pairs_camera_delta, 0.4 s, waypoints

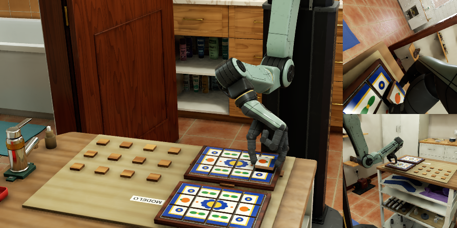R 263 127 1576, -11 99 -1, 95 10 -31, 29, tips 19 23 148, 19 87 150, 8 54 76, -14 52 67. Camera 790, -5 -92 -39

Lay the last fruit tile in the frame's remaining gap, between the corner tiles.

position x=+0 y=+2 z=+1 rotation rx=-0.6 ry=+0.6 rz=-0.1 grip=+2 thumb thumb_x=+0 thumb_y=-2 thumb_z=+0 index index_x=+0 index_y=+2 index_z=+0 middle middle_x=+0 middle_y=+0 middle_z=+0 ring ring_x=+0 ring_y=-1 ring_z=+0
